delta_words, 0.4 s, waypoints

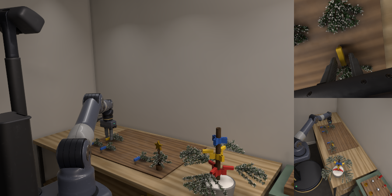R -271 551 1593, 1 100 0, -77 0 63, 30. Base. Camera 590, -1 18 98, 100 4 0

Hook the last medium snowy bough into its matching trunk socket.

R right 0 tipnear 1 close 28 B500500500
